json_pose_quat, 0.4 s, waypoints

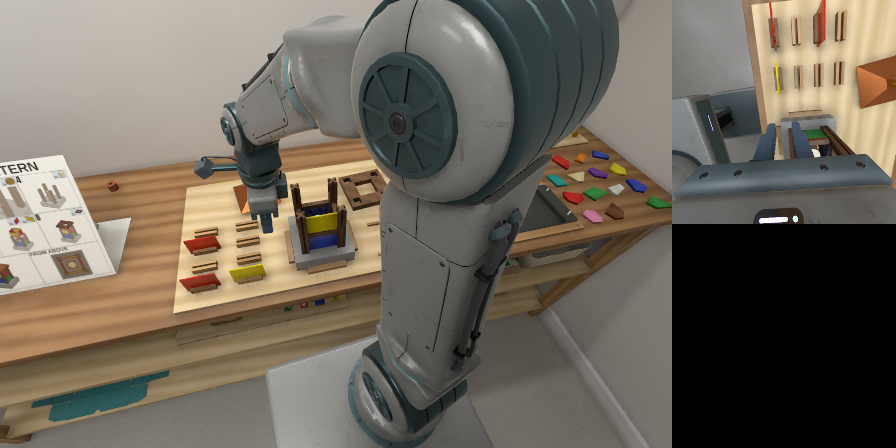R 404 153 204, 0 8 -100, 100 -6 0, 22. Camera -4 129 682, 60 -18 -78, -29 -96 0
{"arm": {"position": [0.404, 0.153, 0.204], "rotation": [0.029, -0.729, -0.684, -0.030], "gripper": 0.022}}

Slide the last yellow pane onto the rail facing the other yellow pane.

{"arm": {"position": [0.399, 0.227, 0.137], "rotation": [0.030, -0.728, -0.684, -0.032]}}
